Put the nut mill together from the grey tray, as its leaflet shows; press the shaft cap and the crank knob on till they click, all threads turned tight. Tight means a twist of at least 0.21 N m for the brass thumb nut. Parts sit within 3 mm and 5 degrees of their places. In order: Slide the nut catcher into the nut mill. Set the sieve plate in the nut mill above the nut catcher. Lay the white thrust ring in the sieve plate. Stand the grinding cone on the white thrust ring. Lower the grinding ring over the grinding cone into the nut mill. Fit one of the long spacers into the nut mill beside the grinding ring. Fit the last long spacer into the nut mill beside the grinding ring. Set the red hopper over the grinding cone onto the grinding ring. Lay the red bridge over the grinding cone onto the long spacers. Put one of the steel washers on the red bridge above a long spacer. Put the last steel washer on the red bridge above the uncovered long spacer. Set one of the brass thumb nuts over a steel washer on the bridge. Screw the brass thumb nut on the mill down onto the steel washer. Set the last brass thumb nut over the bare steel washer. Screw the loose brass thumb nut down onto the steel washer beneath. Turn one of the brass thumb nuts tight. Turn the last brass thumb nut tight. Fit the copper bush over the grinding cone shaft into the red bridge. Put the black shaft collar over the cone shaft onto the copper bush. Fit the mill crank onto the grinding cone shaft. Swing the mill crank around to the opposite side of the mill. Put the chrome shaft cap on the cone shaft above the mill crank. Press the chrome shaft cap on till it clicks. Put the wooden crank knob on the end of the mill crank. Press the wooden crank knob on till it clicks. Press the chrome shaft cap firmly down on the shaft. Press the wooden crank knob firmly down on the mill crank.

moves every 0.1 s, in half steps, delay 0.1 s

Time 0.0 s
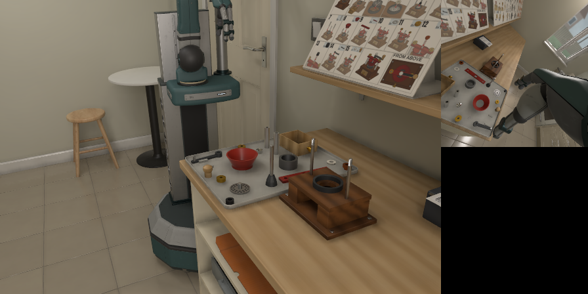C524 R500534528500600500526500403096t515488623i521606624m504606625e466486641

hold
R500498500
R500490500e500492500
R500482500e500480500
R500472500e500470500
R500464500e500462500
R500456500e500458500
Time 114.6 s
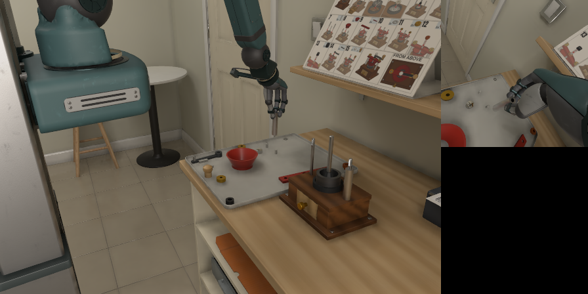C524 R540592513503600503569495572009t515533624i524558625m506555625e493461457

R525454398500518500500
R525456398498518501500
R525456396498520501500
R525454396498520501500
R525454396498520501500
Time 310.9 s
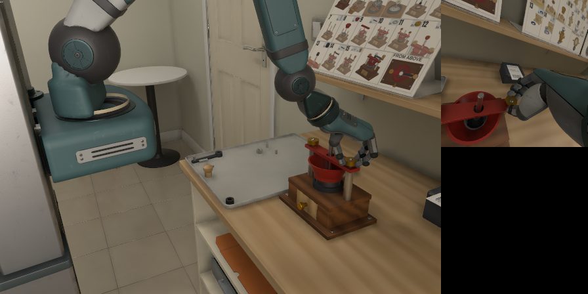C524 R566591425512595529596496473016t510531623i525562625m506563625e498461410

Rt512524492i497486495m500487495
Rt504508498i499495498m500495498
Rt500499500i500501500m500501500
Rt500497500i500503500m499503500
Rt500495500i500504500m499504500
Rt503490501i500509500m500509500
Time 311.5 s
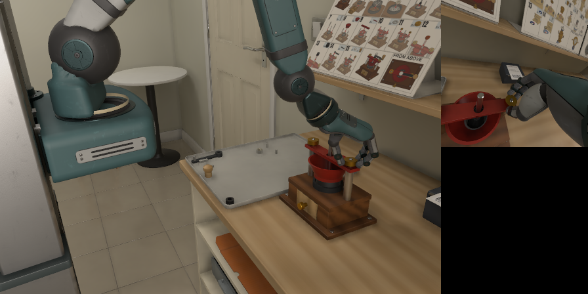C524 R566591425512595529596496473023t510528623i525566626m505567625e498461410

Rt504492501i499508500
Rt504496501i499504500m501504500
Ri499500500m501500500
hold
Rt501500500m500499500
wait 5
R503500503482478504500
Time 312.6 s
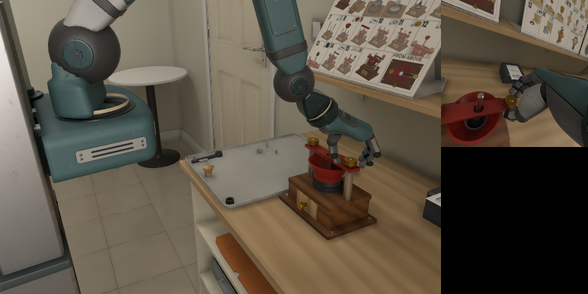C524 R566591425512595529596496473036t515521625i524572626m506572625e498461410

R505500507462456507500
R503498509453440504500
R501498508451436498500
R498500507451434492500
R496500508454436489500
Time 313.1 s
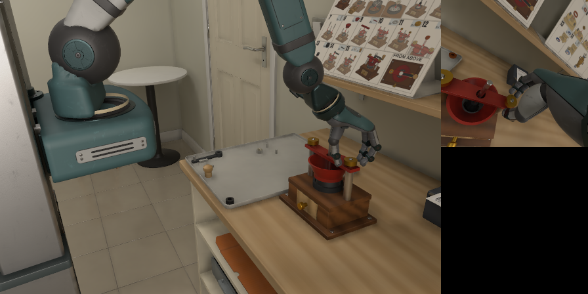C524 R566591425506600493597496524036t515521625i524572626m506572625e497460412

R494500508459446487500
R496500506470460487500t500505500i500494500m500495500
R497502503482478491500
Rt500505500i500494500m500495500
R501500502t500505500i499494500m500495500
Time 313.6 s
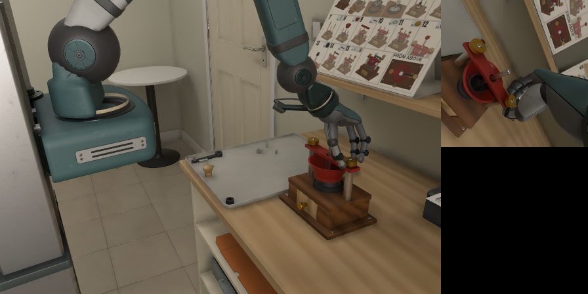C524 R566591425519595474585497553026t515526625i524567626m506568625e497461414

R501500502500500500500t500505500i499494500m500495500
Rt500505500i500499500m500495500
Rt501506498i499495498m500497498
Rt502519494i498489496m500492496
Rt503530488i497483494m499486493
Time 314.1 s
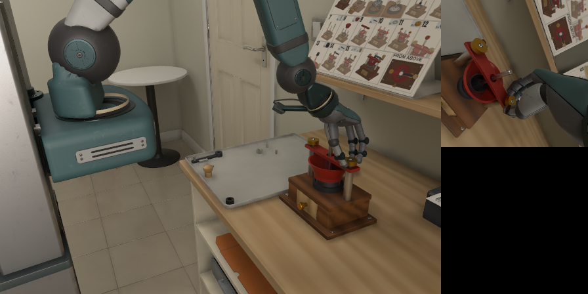C524 R566591425519595474585497553020t515529624i524563625m506564625e497461414

hold
R500498500502502499500t503529488i498483494m499486494
R501498497508510504500t503531486i498481493m500484493
R503498497515520507500t503532486
R503498497520526510500
R503498497520530510500
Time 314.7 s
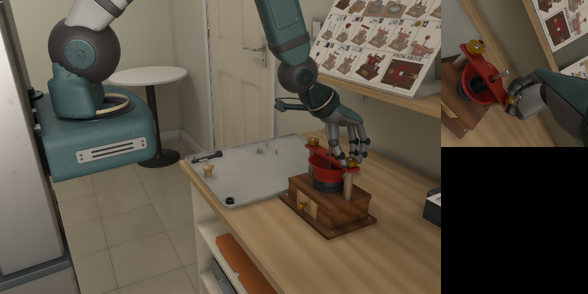C524 R566591425514597480590496544018t515530624i525562625m507564625e497461414

R502498495522530509500
R502498495522530507500
R502498493523530505500
R502498493523532505500t508532486i496485494
R499498492523532505500
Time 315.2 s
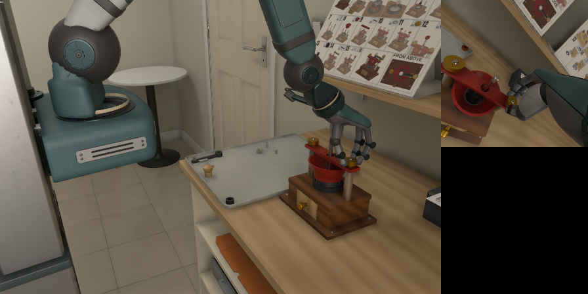C524 R566591426504600499599496515017t510531624i525560625m508565625e497460412

R499498492522532503500t511532486m498482492
R499500490523532500500
R499500490523532498500
R499500490525532498500
R499500490525530498500t514531486m498481491
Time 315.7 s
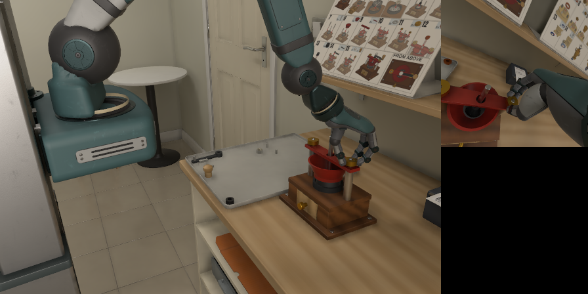C524 R566591426505598517599496490016t509532623i525560625m507566625e498461411

R499500490520526497500
R499500490518522496500
Rt514531486i496483493m500482492
R500500494504506499500
hold
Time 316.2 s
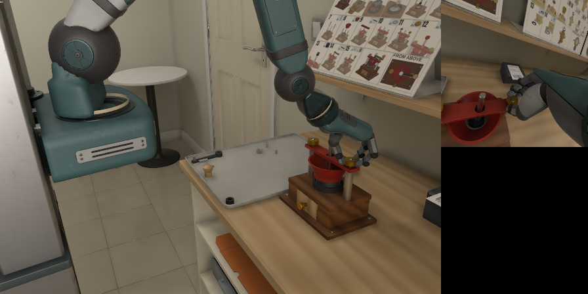C524 R566591425512595529596497473016t512532623i525561625m505564624e498461411

hold
Rt507516495i497491497m500491497
Rt499500500i499500500m500499500
Rt500498500i500502500m500502500
Rt500496500i500504500m500504500
Rt502492500i500510499m500510500
Rt503491500i500510499m501508501
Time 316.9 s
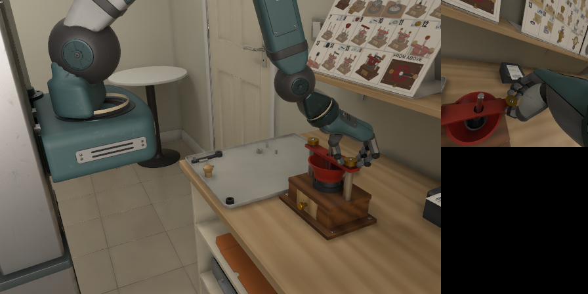C524 R566591425512595529596497472027t512526624i526567626m505569624e498461410

Rt503494501i499507500m501503501
Ri498501500
Rt501500500
hold
R500500500496496501500
R501498504482478502500m501500500
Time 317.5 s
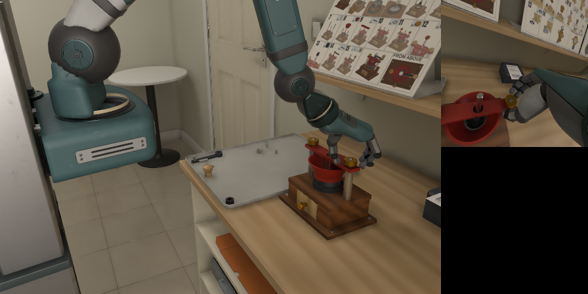C524 R566591424511595529596497473036t515521624i524573625m506572625e498461410

R503498508463456504500
R501498510453442504500
R501498510451438500500
R499498509451436494500
R496500508454436489500
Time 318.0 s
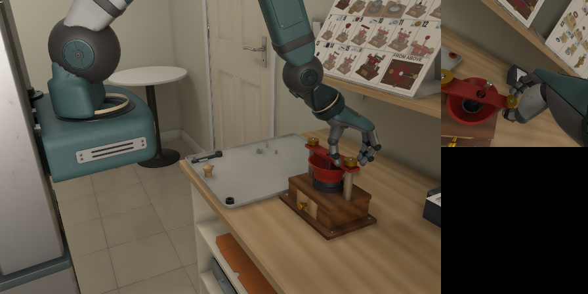C524 R566591425504600498598496517036t515521624i524572625m507572625e497460413

R494500508459446487500
R496502506469458485500t500504500i500496500m500495500
R497502503482476491500
Ri500496500m500495500
Rt500503500i500496500m500495500
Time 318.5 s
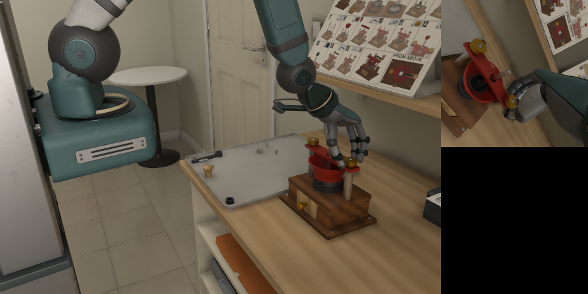C524 R566591425519595474585497553029t515524624i524569625m507568625e497460414

Ri500496500m500495500
Rt500503501i500496500m499500500
Rt500503500i500495500m500501499
Rt500504500i500501500
Rt500505500i500501500
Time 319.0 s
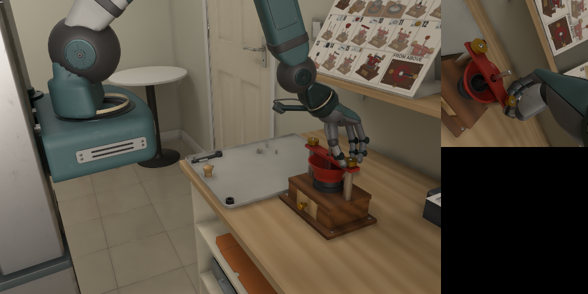C524 R566591426519595474585497553023t515528624i524566626m507567625e497460414

Rt500505499i499495499m500497499
Rt502516495i498488497m499491497
Rt503523491i498485495m499487495
R500500500502502499500m499489496
R501498497508510504500i498486495m500489496
R503498497515520507500i498486496
R503498497520526510500
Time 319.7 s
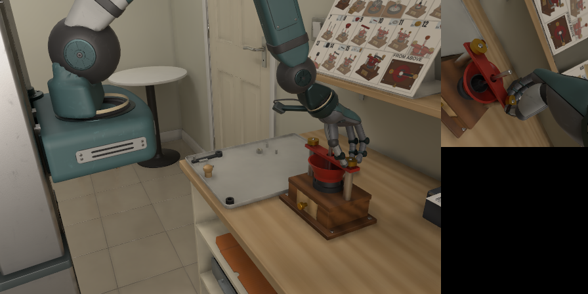C524 R566591425516596477587497549019t514530624i524564625m506565624e497461414

R502496495522530509500t504526490i498485495m499489495
R502498495522530509500t506530488i497484494m499487495
R502498495522530507500t508533486i497483493m499485494
R502496493523530505500i497483494
R502498493523532505500t511532486
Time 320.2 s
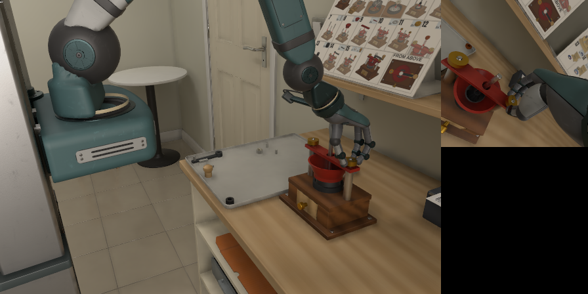C524 R566591426505600494597497524017t510530623i524562625m506564624e497460413

R500498494522532503500t512532486
R500498494522530503500
R499498492523530500500t515532486
R499498492523532500500
R499500490525532498500
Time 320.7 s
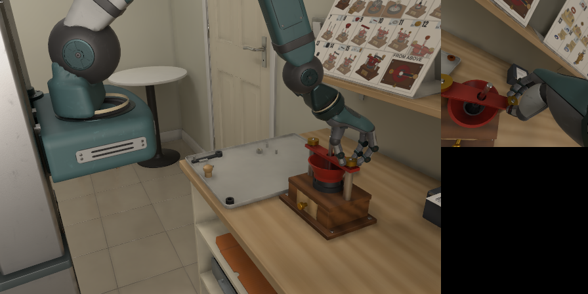C524 R566591426504599513600496496016t514531623i525560625m507566625e497461411

R498500488524530496500m499482492
R499500490520526497500
R499502490516520498500
R499500490510512499500
R499500490504506499500
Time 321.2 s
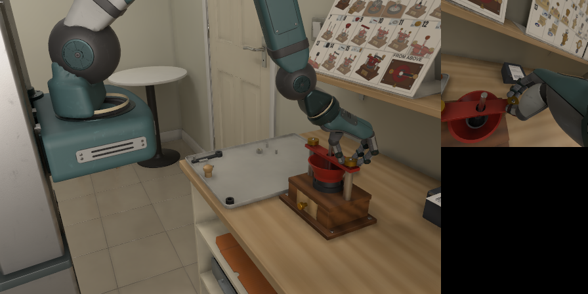C524 R566591426511595529596497474016t512532623i525559625m508567625e498461411

hold
Rt512531486m497480491
Rt510524491i497490496m497485494
Rt503508498i499497499m499495499
Rt500499500i500501500m501501500
Rt500497500i500503500m501503500
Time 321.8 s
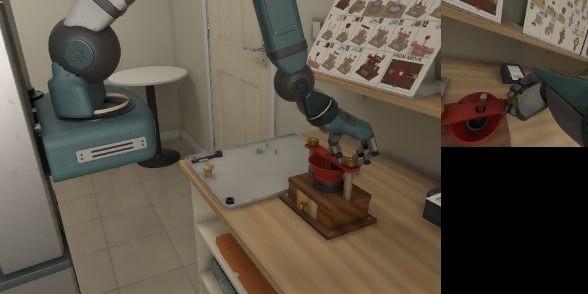C524 R566591426512595529596496473018t512531623i525561625m507568625e498461411

Rt500496500i500504500m501505500
Rt501491500i499511499m500508499
Rt502492500i498511499m499503500
Rt502495501i498508500m498500500
Ri499501501
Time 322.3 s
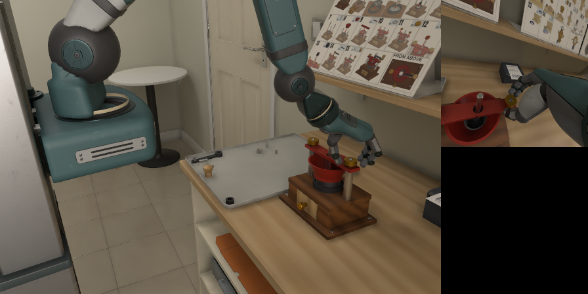C524 R566591424512595529596496472037t514521624i524573625m508574625e498461410

hold
Rt501501500i500498500
R500496500
R498468501
R498442505498498501500
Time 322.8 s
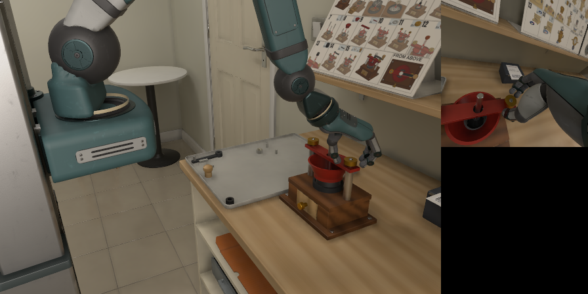C524 R566587425512595529596496473036t515521624i524572625m507573625e496460410

R493444515491488499500
R488466527485476499500
R489484536480470498500
R488490538480468497500
R485492537480468497500
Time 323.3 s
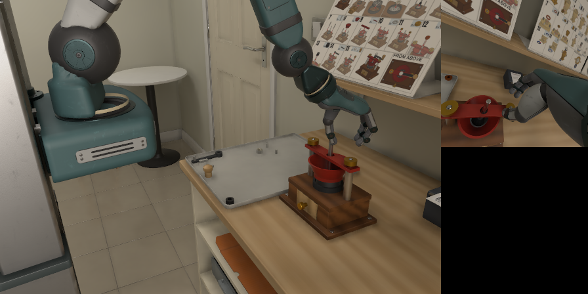C524 R563580431509598519599493493036t515521624i524572625m507573625e488454412

R485492537480468497500
R486494539482468496500
R486496539482470496500
R485496537482468496500
R485494537482468496500
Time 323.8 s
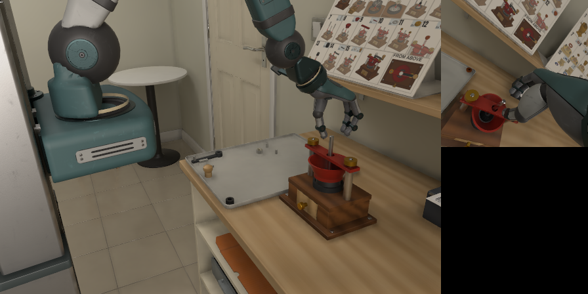C524 R560578439509600503597490523036t515521624i524572625m507573625e486452416

R485494537481468494500
R485494537481468494500
R485496535481470494500
R483496536483470495500
R483498536483468493500
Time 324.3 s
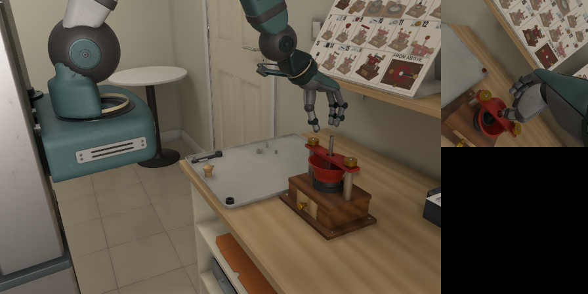C524 R556577448516598489584492554036t515521624i524572625m507573625e483451420

R484502538483468493500
R485510535483468493500
R486520532483470493500
R489544523488480496500
R494562513495490498500
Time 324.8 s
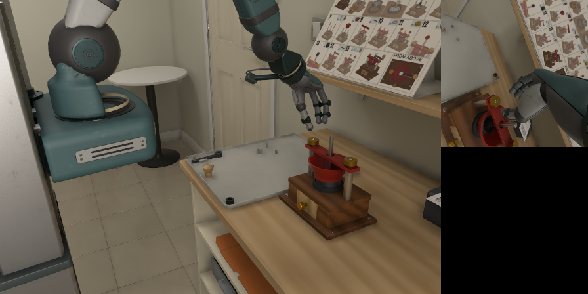C524 R553583455525595480569497573036t515521624i524572625m507573625e485454425

R498560505
R499542503
R498520501
hold
hold
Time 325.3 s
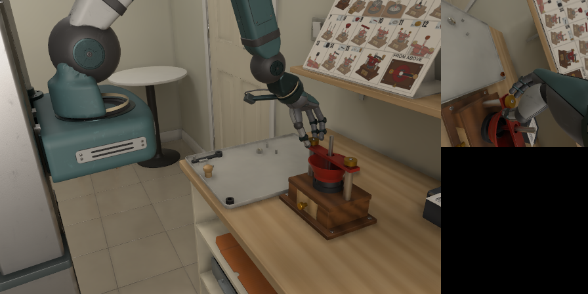C524 R552591456525595480568497573036t515521624i524572625m507573625e491459428

R498500501
Rt500504500i500495500m500495500
hold
Rt500504500i500495500m500495500
R500500500t500504500i500495500m500495500
Rt500504500i500495500m500495500
Rt500504500i500495500m500495500
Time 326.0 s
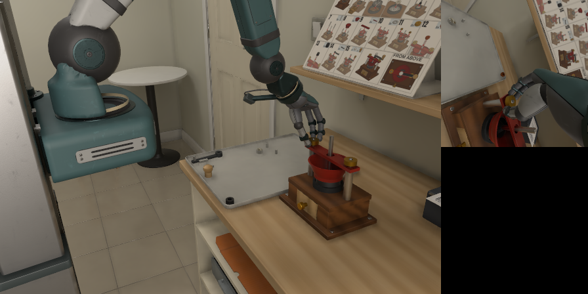C524 R552591456526595480568497573022t515527624i524564626m507565626e491459428

Rt500504500i500495500m500500499
Rt500506499i499497499m500496499
Rt502518494i498491497m499490496
Rt503529488i498486494m499484493
R499500498501502502500t502523492i498489496m499488495
R502500499506510506500t502523492i498488496m499486495
R504498499513520512500
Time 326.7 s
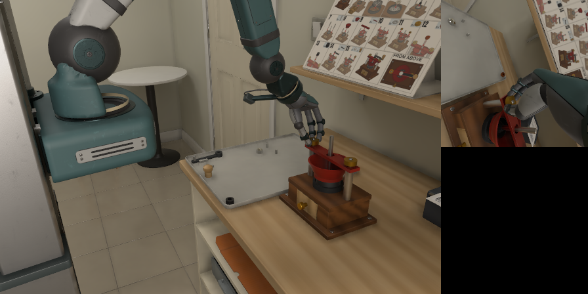C524 R552591456524595481569497572018t515530624i524562625m506564625e491459428

R505498496516528516500t503526490i498487496m500485494
R504498494518530515500t505530488i498486495m500483493
R504498494519530512500t506533486i498485494m499481492
R504500494521532512500
R504500492521532512500t508533486
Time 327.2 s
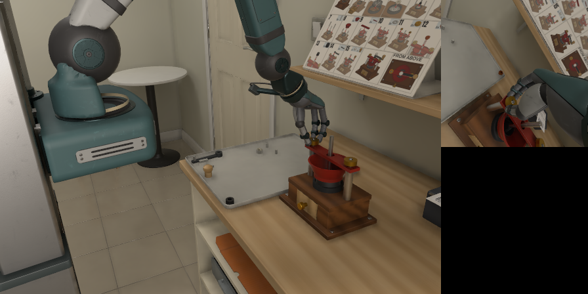C524 R552591456509599492585496553017t511530624i524560625m507565626e491459427

R504500492521532512500t510533485i497487495m499481491
R502500493520532510500
R502498493522532507500
R502498493522532507500t513531487m500480491
R504500492523532505500
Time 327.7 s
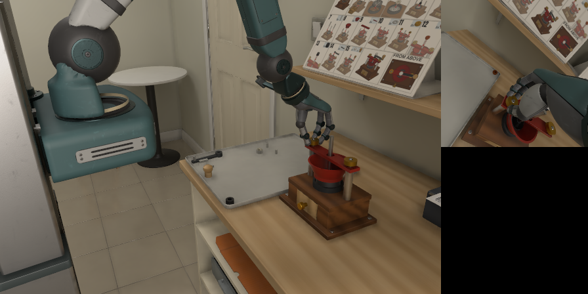C524 R552591456501600510596497527015t508533623i525560625m506566626e492459426

R503500490523530505500t516530487i496486494m499479490
R501500491524530502500t518531486
R501500491522526501500
R501500491518522502500t520531487i495485494m497478490
R500502494511514500500t521531486i495483493
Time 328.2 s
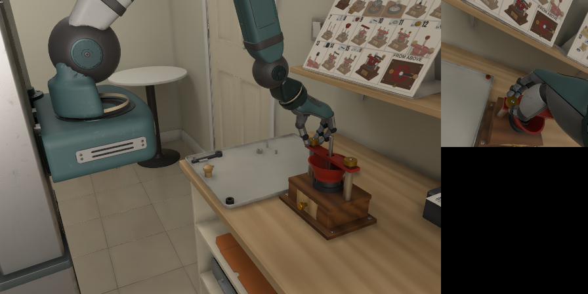C524 R553591455503595530600497501015t506533623i525562625m508565625e493460425

R499502496504506501500
hold
Rt522531485i497481492
Rt514524491i498485494m498485493
Rt506509498i499495498m499495498
Rt499499500i499501500m500501500
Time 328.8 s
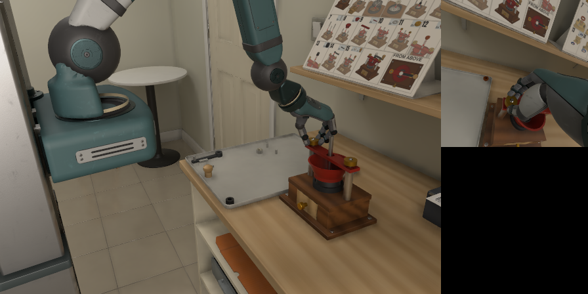C524 R553591455504595532600497498017t508532623i524563625m506565625e493460425

Rt500497500i499503500m501503500
Rt501495500i499505500m501505500
Rt505489501i500509500m500509500
R500500500t506491501i500509500m500510500
Rt505495501i500504500m499508500
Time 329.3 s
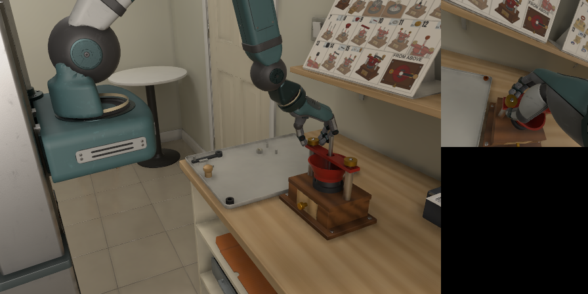C524 R552591455504595532600497498036t511522624i524573626m507574625e494460425

Rt503499501m499500500
Rt502500500i500498500m500496500
Rm500496500
R500500500496496499500
R501498504480478498500m500499500
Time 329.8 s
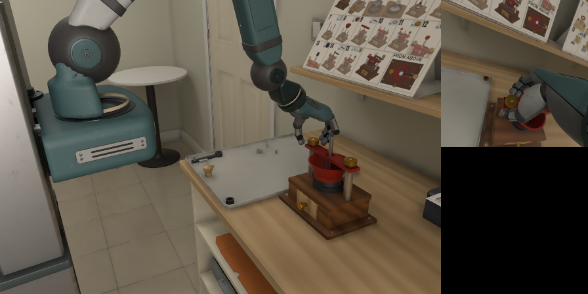C524 R553591455503595531600497499036t515521624i523572626m506573625e493460425

R502498506465456496500
R501498508454442491500
R499498509453436487500
R496500508455434480500
R496500508458436477500
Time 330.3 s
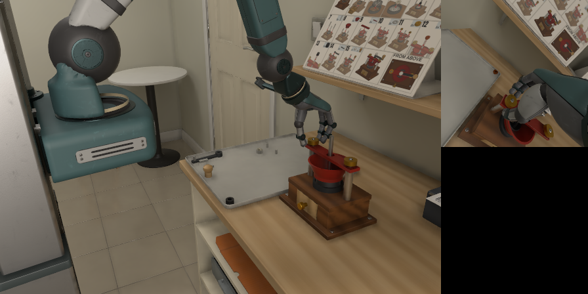C524 R553591455510599492585496553036t515521624i523572626m507572625e492459426

R494502506464446477500
R495500504474458480500t500504500i500494499m500495500
R496500501485476486500i500494499
R498500501i500495500m500495500
R498502501500500500500t500503500i500497500m500495500
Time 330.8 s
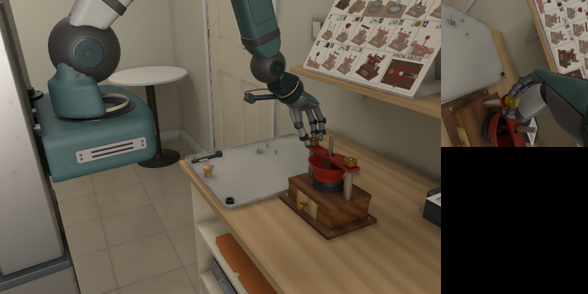C524 R552591456526595480568497573028t515524624i523567625m507568625e491459428

Rt500503500i500497500m500495500
R500500500t500503500i500496500m500495500
Rt500503500i500496500m500501500
Rt500504500i500501500
Rt501511497i499496498m499493497
Rt502520494i499490497m499487495
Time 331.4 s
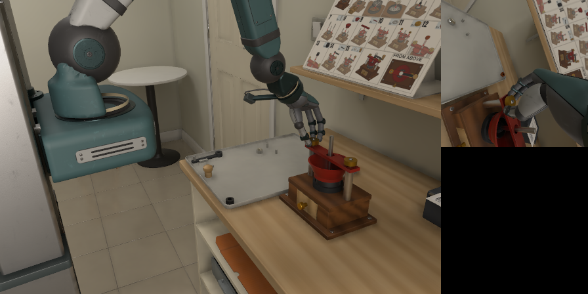C524 R552591456525595480568497573022t515528624i524565625m507566626e491459428

R500500500501502502500t502521492i498488496m499485494
R502498499506510506500t502521493i498488497m500486495
R503498497512520511500
R503498497517526513500t502523492i499488496m500486494
R503498497518530515500t503527490i498487495m499484493
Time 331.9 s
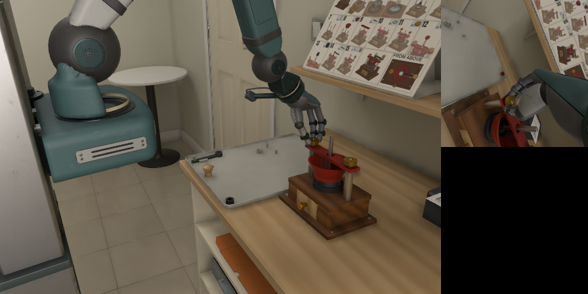C524 R552591456518597484575497566018t514530624i523562625m507564625e491459427

R504498494520532514500t505530488i498486495m498482492
R504498494519532512500t507531487
R504500492521532512500
R503500490520532510500t509532487m499481492
R501500491520532510500
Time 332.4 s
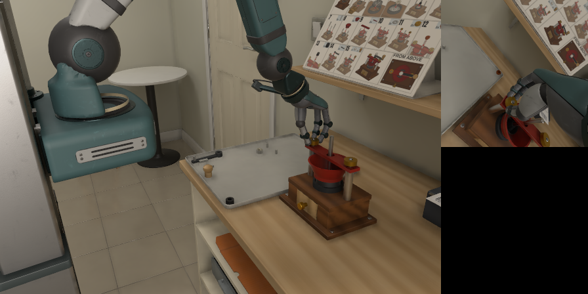C524 R553591456504600500591496540016t510531623i525560625m505564625e492459426

R502498493522532507500
R502500493524532507500t512530487i496487494
R501500491523532505500
R501500491523532505500
R500500489525530504500t516529487i497486494
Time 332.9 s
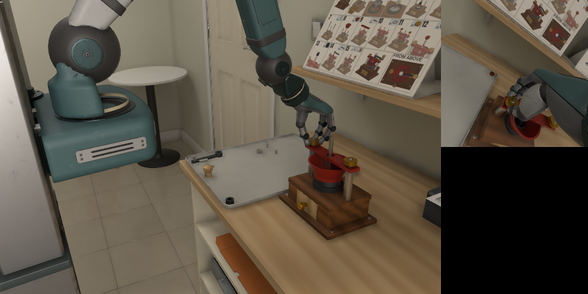C524 R553591456501598518599496517015t507532623i524560625m505565626e493460425

R500500489522528503500m500479490
R500502489518522502500t518529488
R501500491511514500500
R500500494t519529487i495484493
hold
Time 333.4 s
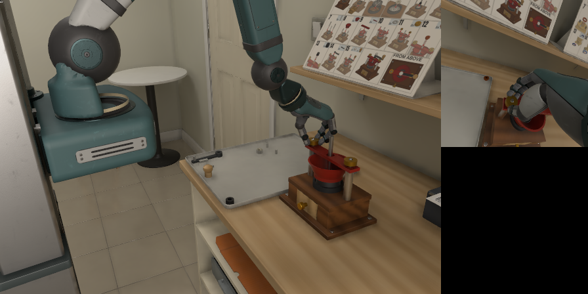C524 R553591455504595531600497499016t509532623i526562625m507564625e494460425

hold
Rt509516495i497491497m499490496
Rt499500500i501500500m500499500
Rt500498500i501502500m500502500
Rt501496500i501504500m500504500
Rt503491501i500509500m500508500
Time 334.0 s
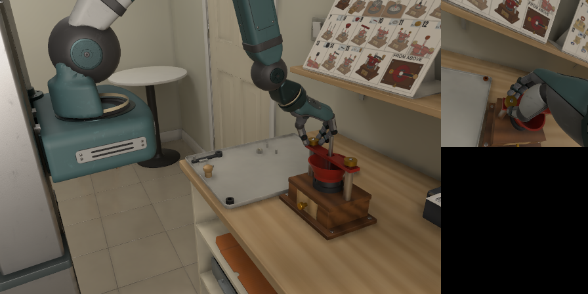C524 R553591455504595531600497498023t509528623i526566625m507567625e493460425

Rt505491501i499509500m499508499
Rt504494501i498505500m499508499
Rt503498501m499502500
Rm500499500
Rt502500500
R501500502496496499500m500498500
